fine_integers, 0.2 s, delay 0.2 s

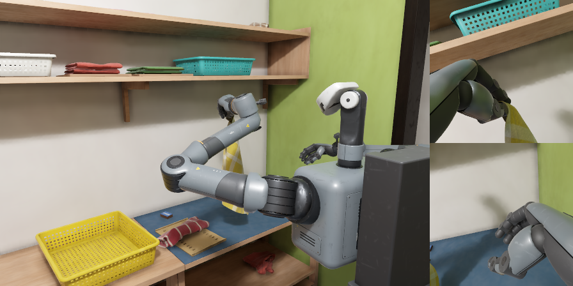R 536 -290 292, 29 73 -62, 96 -24 17, 34, tips 17 21 123, 26 72 124, 6 72 124, -15 72 121. L 600 80 523, 69 -28 -66, -72 -20 -67, 0, tips 16 -38 124, 24 -51 125, 6 -50 125, -13 -47 121. Base. Camera -530 694 663, 88 -43 -20, -44 -90 -2
53643,-28965,29176,-19167,-16285,-10778,3416,1699,2141,12348,2583,7205,12426,560,7209,12432,-1483,7213,12105,60028,8038,52309,-19427,17726,-11042,0,1599,-3819,12448,2380,-5098,12510,560,-4969,12549,-1257,-4718,12118,0,0,0

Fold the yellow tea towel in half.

53643,-28963,29198,-19184,-16264,-10786,3415,1681,2095,12349,2619,7303,12409,560,7216,12428,-1509,7209,12056,60039,8045,52317,-19427,17723,-11043,0,1873,-5934,11667,2288,-3882,12031,560,-4275,12185,-1310,-4707,12119,1,0,-5
